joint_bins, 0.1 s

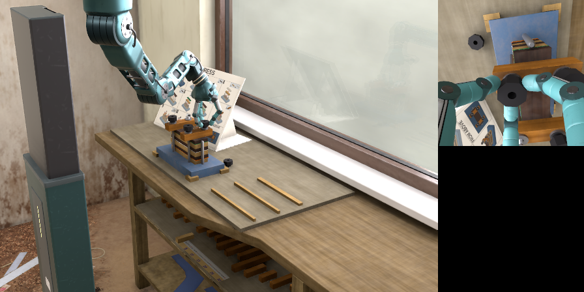R joints -38 38 68 -38 -92 -111, 528 270 199, 0 1 -100, -80 60 1, 30, tips 0 -23 151, 21 12 151, -19 11 152. Torso joints 788. Base. Camera -486 -1534 926, 48 80 -37, 86 -51 0

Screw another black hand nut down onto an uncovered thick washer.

128 141 101 129 112 169 27 128 128 128 128 128 128 128 128 128 128 128 128 128
